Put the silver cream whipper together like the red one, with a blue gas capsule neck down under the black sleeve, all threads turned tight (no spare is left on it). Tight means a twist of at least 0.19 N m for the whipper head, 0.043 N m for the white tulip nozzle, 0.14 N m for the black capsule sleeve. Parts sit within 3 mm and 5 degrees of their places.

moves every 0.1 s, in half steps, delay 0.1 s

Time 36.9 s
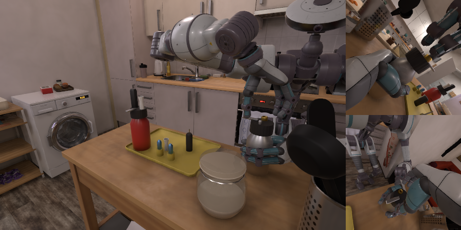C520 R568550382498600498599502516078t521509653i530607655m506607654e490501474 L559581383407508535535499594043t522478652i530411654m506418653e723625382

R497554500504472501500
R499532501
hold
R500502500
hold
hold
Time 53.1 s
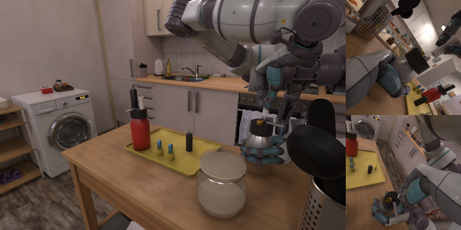C520 R570542384500600500488500599002t522545653i530564654m506570655e510476442 L559581383407508535535499594043t522478652i530412654m506418653e723625382

hold
R499506499503500497500
R496512499504500493500
R494516497504500493500
R496518499503500494500
R499518499
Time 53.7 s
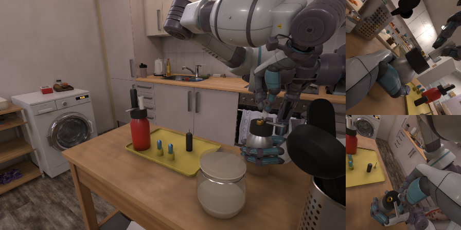C520 R569545384504600503488498599002t522545653i530564654m506570655e509478442 L559581383407508535535499594043t522478652i530412654m506418653e723625382

R500516500
R499510499
R499506499500502500500
R500506500500516500500
R499506501500536500500
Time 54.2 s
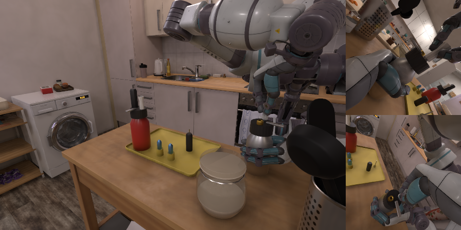C520 R570547384505600503489498599001t522545653i530564654m506570655e509479441 L559581383407508535535499594043t522478652i530412654m506418653e723625382

R497506503500566500500
R499506504500592500500
R500506506500608500500
R502506504499612499500
R502506504500612497500 Lt499486499
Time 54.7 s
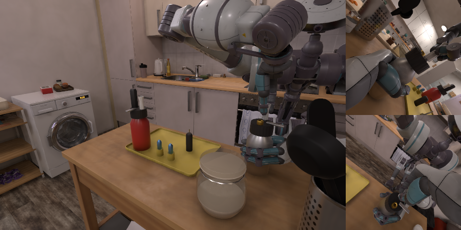C520 R570547385505600498558499581001t522545653i530564654m506570654e503480453 L559581383407508535535499594043t522478652i530412654m506418653e723624382

R503506503500612497500
R503506500500614497500
R503506500499612499500
R504506498499606499500
R504506498499600499500
